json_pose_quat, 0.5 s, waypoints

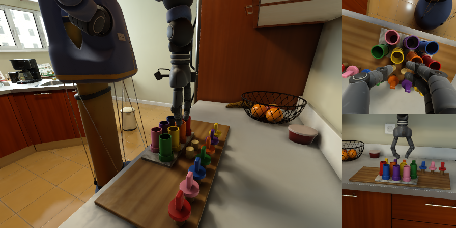R 568 -567 153, 1 -1 -100, 11 99 -1, 30, tips 0 -27 177, 15 26 178, -15 25 178. Base. Camera 616 -1074 365, -15 92 -37, 99 15 -2
{"arm": {"position": [0.568, -0.567, 0.153], "rotation": [0.003, 0.055, 0.998, -0.005], "gripper": 0.030, "thumb": [0.000, -0.027, 0.177], "index": [0.015, 0.026, 0.178], "middle": [-0.015, 0.025, 0.178]}, "base": [0.000, 0.000, 0.000]}

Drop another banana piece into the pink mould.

{"arm": {"position": [0.624, -0.552, 0.095], "rotation": [0.001, -0.067, 0.998, -0.005], "index": [0.015, 0.025, 0.178], "middle": [-0.015, 0.026, 0.178]}, "base": [0.000, 0.000, -0.001]}
